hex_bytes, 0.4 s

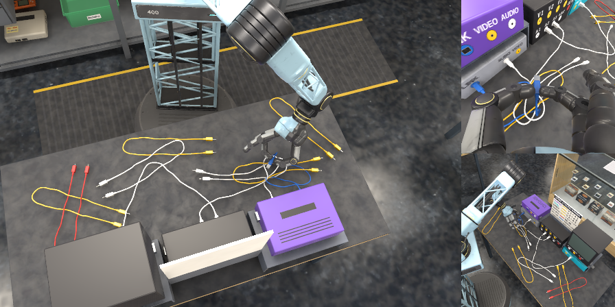R 219 1258 539, -45 70 -55, -82 -9 56, 6, tips 0 -17 158, 30 94 177, 0 12 160, -30 95 176. Base. Camera 1374, 5 91 41, 100 -6 0

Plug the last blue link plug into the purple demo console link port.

90F5BC79ACA48353C2FFF800800800800800800800800800800800800800800800
